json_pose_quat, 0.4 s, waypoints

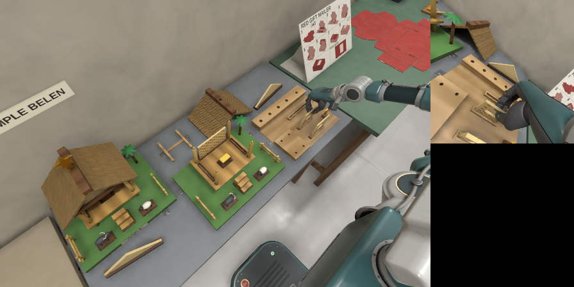R 422 -520 100, 0 0 -100, 100 -1 0, 1, tips 15 37 124, 24 53 125, 6 53 125, -10 40 61, -20 39 54. Base. Camera 213 198 897, 39 -33 -86, -67 -74 -2
{"arm": {"position": [0.422, -0.520, 0.100], "rotation": [0.000, 0.709, 0.705, 0.000], "gripper": 0.001, "thumb": [0.015, 0.037, 0.124], "index": [0.024, 0.053, 0.125], "middle": [0.006, 0.053, 0.125], "ring": [-0.010, 0.040, 0.061], "little": [-0.020, 0.039, 0.054]}, "base": [0.000, 0.000, 0.000]}

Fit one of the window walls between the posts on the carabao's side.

{"arm": {"position": [0.424, -0.511, 0.141], "rotation": [0.000, 0.697, 0.717, 0.000], "gripper": 0.000, "thumb": [0.017, 0.052, 0.119], "index": [0.021, 0.046, 0.122], "middle": [0.005, 0.045, 0.121], "little": [-0.020, 0.038, 0.054]}}
